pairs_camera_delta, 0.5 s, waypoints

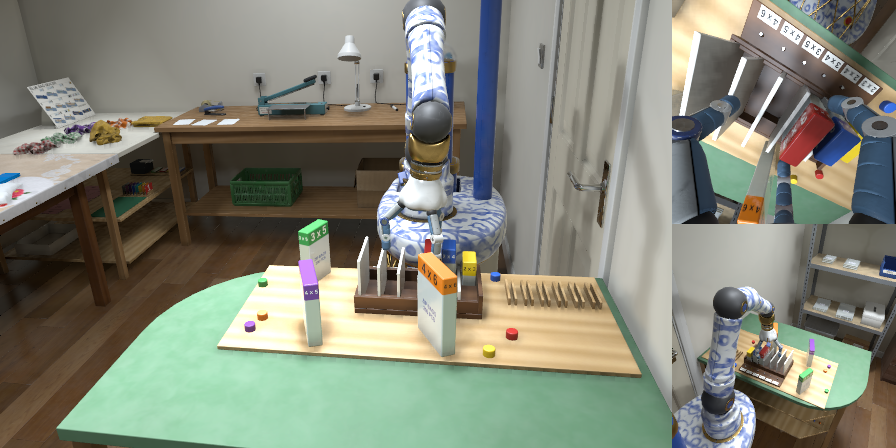R 162 46 1118, -4 92 39, 98 11 -15, 107, tips 0 -61 146, 53 31 147, -53 31 147. Base. Camera 596, -5 -92 -38

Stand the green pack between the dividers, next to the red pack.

position x=-13 y=-39 z=-11 grip=-21 thumb thumb_x=+0 thumb_y=+13 thumb_z=+0 index index_x=-10 index_y=-6 index_z=+0 middle middle_x=+9 middle_y=-5 middle_z=+0 | base forward=+1 left=+0 turn_left=+0.0
